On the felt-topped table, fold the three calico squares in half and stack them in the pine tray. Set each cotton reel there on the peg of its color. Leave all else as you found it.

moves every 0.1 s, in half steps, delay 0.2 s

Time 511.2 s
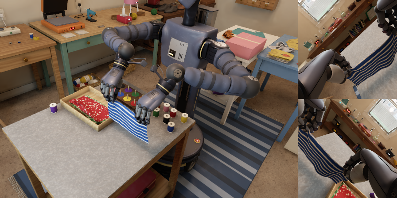C536 R469638437494599487457486411000t515543622i520557626m504556625r488550622l473552610e451606539 L503638407489599491578514561000t516455622i521442625m504444624r487448622l473447609e607609430

R499500502 L500500500500498500500
L500502500
hold
hold
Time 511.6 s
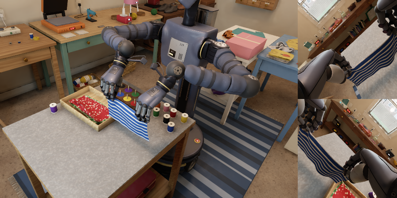C536 R469637438494599487457486411000t515543622i520557626m504556625r488550622l473552610e450606540 L503636408489599491578514561000t516455622i521442625m504444624r487448622l473447609e607609430

hold
hold
hold
hold
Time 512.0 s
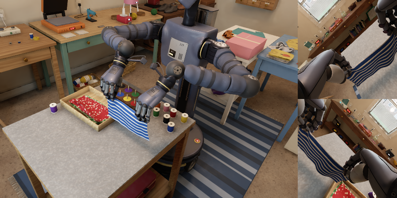C536 R469637438494599487457486411000t515543622i520557626m504556625r488550622l473552610e450606540 L502636408489599491577514562000t516455622i521442625m504444624r487448622l473447609e607609430

hold
hold
hold
R498504506 L499502504
R497504512 L497502510
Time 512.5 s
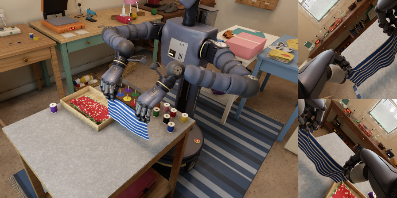C536 R469637438494599487457486411000t515543622i520557626m504556625r488550622l473552610e450606540 L502636408489599491577514562000t516455622i521442625m504444624r487448622l473447609e607609430

R493502517 L496500515
R492498521 L495496519
R494494523500498500500 L493494525500498500500
R493492527 L492494529
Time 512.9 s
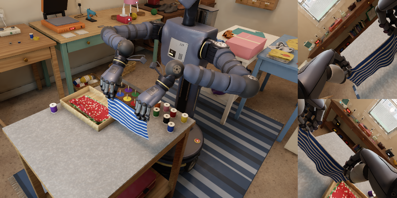C536 R468637440494599487457486411000t515543622i520557626m504556625r488550622l473552610e449606541 L502636411489599492577514562000t516455622i521442625m504444624r487448622l473447609e606609430

R489492532 L491492535
R488492536 L490492539
R487492540500498500500 L488492542500498500500
R484492543e478488542 L487492546
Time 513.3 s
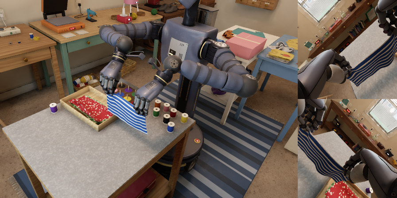C536 R466635447494599487458486410000t515543622i520557626m504556625r488550622l473552610e446606546 L500634417489599491577514562000t516455622i521442625m504444624r487448622l473447609e604608430

R483492547501498498500e477488548 L484492550
R481492549e479490546 L484494550
R481494549500498500500 L484496552500498500500
R481498549 L482498551
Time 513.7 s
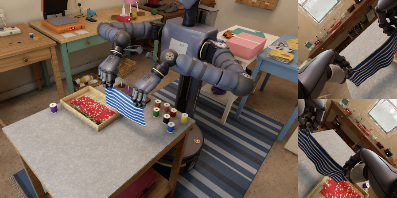C536 R463632457494599487459486410000t515543622i520557626m504556625r488550622l473552610e440605558 L497632429489599491576514563000t516455622i521442625m504444624r487448622l473447609e599607430

R481500549500498500500 L482498551500498500500e468480502
R481502549 L483500549
R479502548502498501500 L482502551501498498500
R479502548502496501500 L480502551
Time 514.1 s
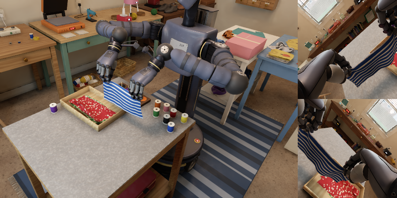C536 R459632467494599486460485409000t515543622i520557626m504556625r488550622l473552610e437605566 L494631438489599491575515564000t516455622i521442625m504444624r487448622l473447609e593605430

R479502548 L480502551500498500500
R477502548500498500500 L480502551
R477502548500498500500 L478502552500498500500
R477502548e496492555 L478502550500496500500
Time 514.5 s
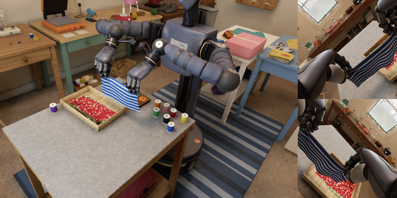C536 R455632477494599487462485409000t515543622i520557626m504556625r488550622l473552610e434607577 L490631449489599491574514565000t516455622i521442625m504444624r487448622l473447609e585603431

R475502547501498498500 L478502550
R477502548 L478502550
R477502548500498500500 L477502548
R475502547 L477502548e454484518
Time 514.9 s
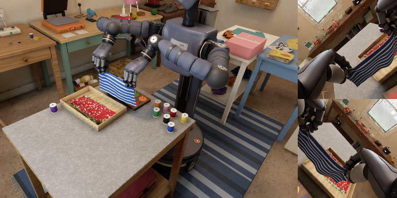C536 R450632487495599487463486408000t515543622i520557626m504556625r488550622l473552610e433607589 L485631460489599491573514567000t516455622i521442625m504444624r487448622l473447609e575602433

R474506549 L474506549e453482520
R473510553 L473510553
R471514554 L473516555
R472518550 L472520550
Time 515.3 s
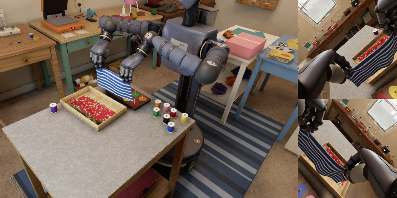C536 R444632498495599486464485408000t515543622i520557626m504556625r488550622l473552610e434608601 L480632471489599491573514567000t516455622i521442625m504444624r487448622l473447609e565600437

R477524539 L477522539
R484526527 L484524527
R492528514 L492528514
R494532507 L496532507
